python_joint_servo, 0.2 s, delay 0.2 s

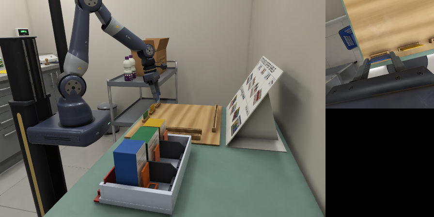R joints -40 24 103 -12 44 51, 391 235 935, 21 -1 -98, -5 -100 0, 55. Torso joints 480. Base. Camera 667 -911 1254, -20 93 -32, 98 20 -3
arm.servo_j([-0.696, 0.412, 1.806, -0.209, 0.774, 0.884])
arm.gripper.move(0.055)
torso.move(0.480)
base.move(0.000, 0.000, 0.000)

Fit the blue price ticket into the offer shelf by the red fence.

arm.servo_j([-0.461, 0.259, 1.939, -0.153, 0.761, 0.612])
arm.gripper.move(0.049)
